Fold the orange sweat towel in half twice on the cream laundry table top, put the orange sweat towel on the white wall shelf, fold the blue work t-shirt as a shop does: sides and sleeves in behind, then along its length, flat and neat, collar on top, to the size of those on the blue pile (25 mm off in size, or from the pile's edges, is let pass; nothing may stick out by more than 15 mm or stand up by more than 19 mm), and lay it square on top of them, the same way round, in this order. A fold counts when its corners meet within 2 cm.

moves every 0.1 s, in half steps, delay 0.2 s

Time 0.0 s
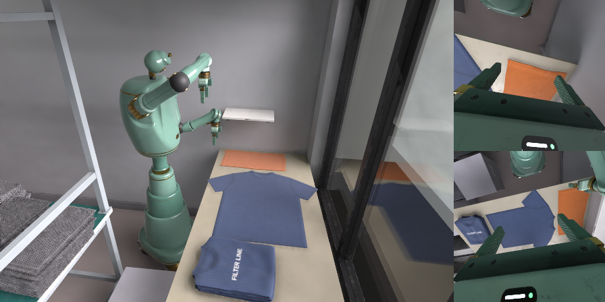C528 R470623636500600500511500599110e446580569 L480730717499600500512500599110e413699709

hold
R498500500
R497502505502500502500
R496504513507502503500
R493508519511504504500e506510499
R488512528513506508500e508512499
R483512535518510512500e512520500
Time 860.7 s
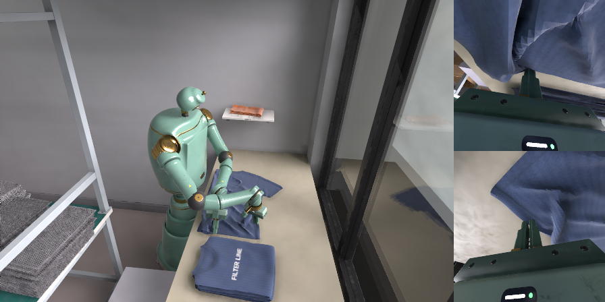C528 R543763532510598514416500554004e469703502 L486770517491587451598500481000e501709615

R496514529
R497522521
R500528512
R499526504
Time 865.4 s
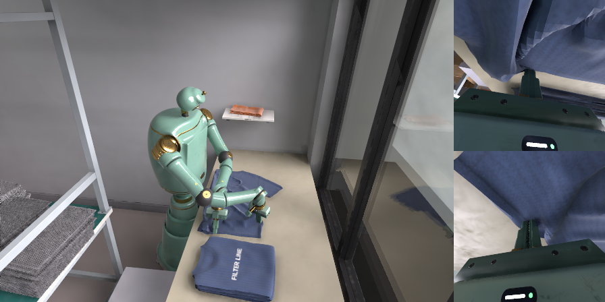C528 R550772541509599514416500554003e476706513 L486770517491587451598500481000e501709615

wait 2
R500492498 L500498502
R500482498500500500505 L502488502
R500470498 L503474504
R499464496502500500504 L503462506
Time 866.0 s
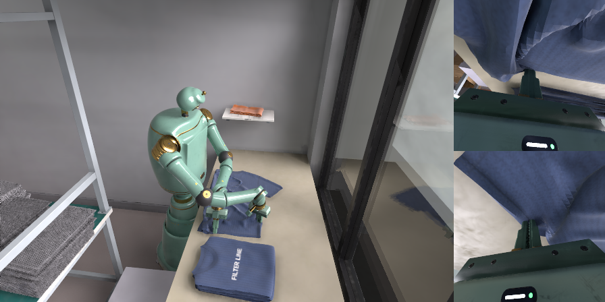C528 R550770541509599514416500554006e476706512 L487769517491587451598500481000e501709615

R499470490504500497500 L505460509504498499500
R498478486504500497504 L506460513506496501500
R497484476506502497500 L509462519506494499500
R498484470505504495504 L512464525508492499510
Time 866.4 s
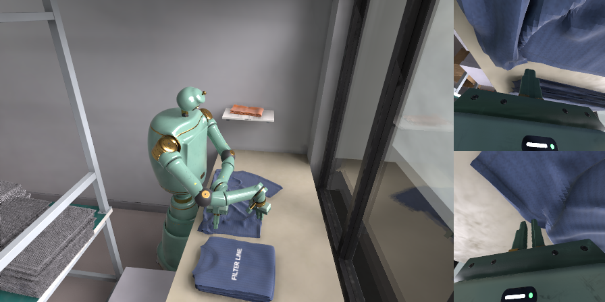C528 R550764539511598516416500554014e475704509 L488761519492588453599500483000e505707617

R496488460505504495500 L514464528508492499507
R497488450507502495505 L516466530508492501500
R498490442508502497500 L519470534508494499500
R495492436506502497503 L520476538508494499500
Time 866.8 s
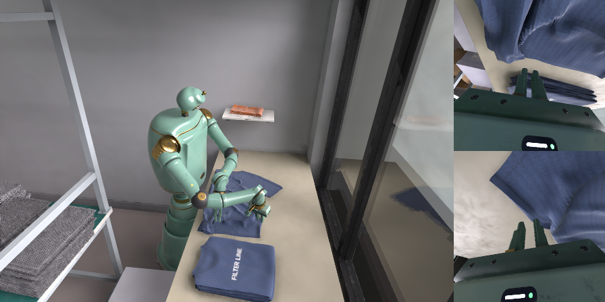C528 R549761530515597521417501556023e471703503 L491753525495590457599500489010e511704620

R495494436505502495500 L518480540508494499500
R496496442503502495500 L515484536506494501500
R495498454504502497500 L514490528504496499500
R497498466 L511494521504496499500
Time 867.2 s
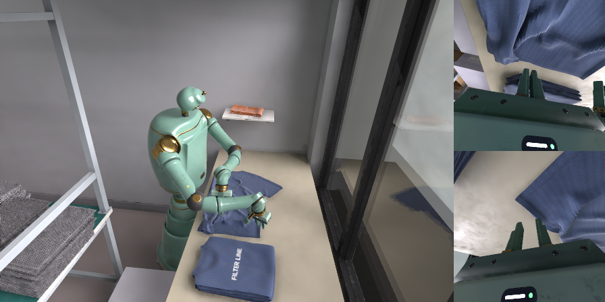C528 R548760517517595524418500558026e467701499 L495749533497592461600500493004e516702624

R497500480 L504498512
hold
hold
hold
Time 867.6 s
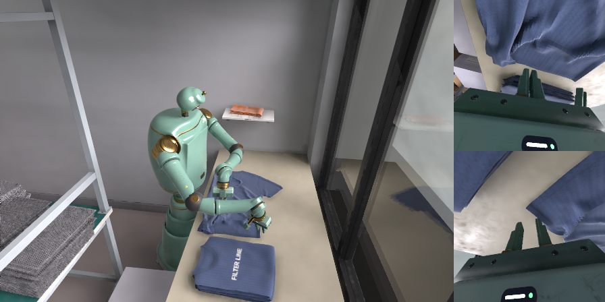C528 R548760512518595525419500558026e466701497 L496748536498593463600500495004e518702626

hold
L512496510500498500504
L525492521502496500500
L541490534502492500500
L553488545502488502503
L567488555502486502500
